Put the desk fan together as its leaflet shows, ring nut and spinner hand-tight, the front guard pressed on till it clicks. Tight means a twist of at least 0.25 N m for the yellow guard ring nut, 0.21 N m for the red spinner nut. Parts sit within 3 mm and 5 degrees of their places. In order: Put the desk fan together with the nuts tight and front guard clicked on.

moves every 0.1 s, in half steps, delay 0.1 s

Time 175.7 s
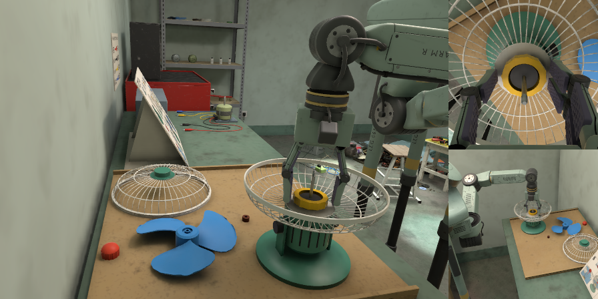C519 R539559372500600500401500512069e629507373

R500500500500386500500e500500500
R500502500500390500500e499510496
R500500500500394500500
R500500502500412500500e501486506
R500500500500434500474
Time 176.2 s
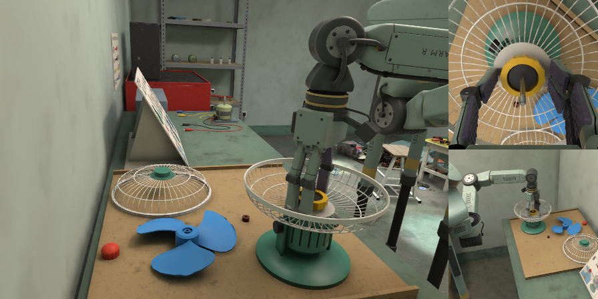C519 R539559372500600500439500421069e629507373

R500500500500464500500
hold
hold
R500500500502500500500
hold
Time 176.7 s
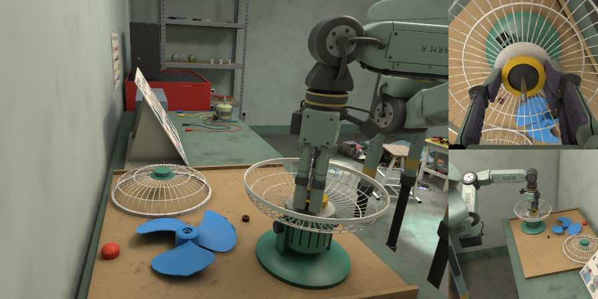C519 R539559372500600500458500409055e629504374

R500500498500500500500
hold
R500500498500508500500
R500502498500548500500
R500502498500592500500
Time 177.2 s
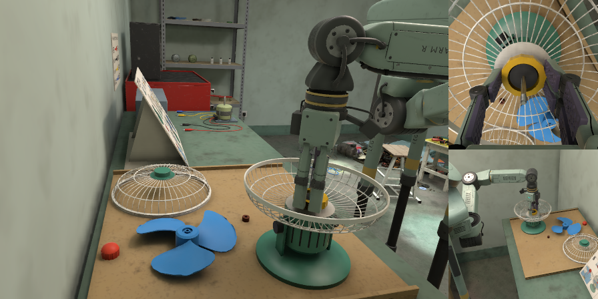C519 R539559372500600500452500412054e629504374

R500502498500614500500
R500502500500618500500
R500502500500616500500e493542485
R500502500500616500500
R500502500500616500500e497524493
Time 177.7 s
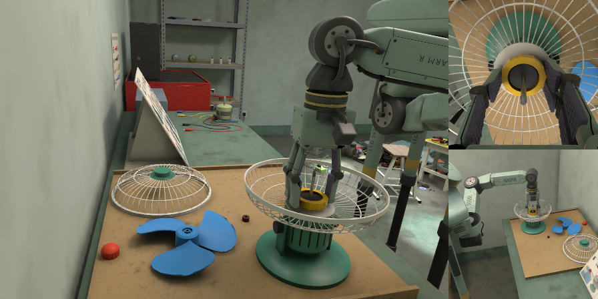C519 R539559372500600500400500498054e628513371

R500502500500618500500e500502500
R500502500500618500500
R502502500500616500500e500500500
R502502500500616500500e502500500
R502502500500616500500e502494502
